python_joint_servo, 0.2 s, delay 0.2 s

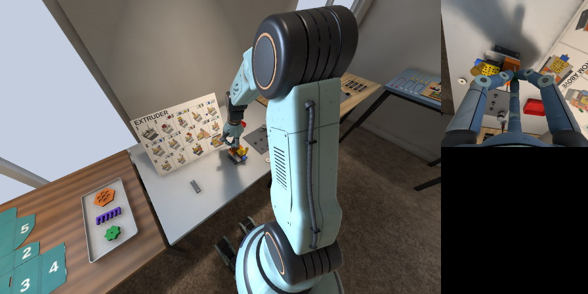R joints 22 18 112 6 40 -16, 393 -166 892, 1 -1 -100, 98 -17 1, 7, tips 0 -11 147, 10 6 147, -10 6 146. Torso joints 221. Base. Head -36 51. Camera 37 165 1463, 51 -37 -78, -59 -81 0
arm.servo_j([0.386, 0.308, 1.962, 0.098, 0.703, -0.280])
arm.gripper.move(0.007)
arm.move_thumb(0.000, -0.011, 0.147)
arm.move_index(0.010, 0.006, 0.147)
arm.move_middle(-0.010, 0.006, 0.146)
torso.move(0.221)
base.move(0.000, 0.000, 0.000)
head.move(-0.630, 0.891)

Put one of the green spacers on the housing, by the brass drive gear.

arm.servo_j([0.383, 0.320, 1.970, 0.100, 0.683, -0.283])
arm.gripper.move(0.000)
arm.move_thumb(0.000, -0.004, 0.143)
arm.move_index(0.002, 0.001, 0.143)
arm.move_middle(-0.002, 0.001, 0.142)
head.move(-0.628, 0.891)
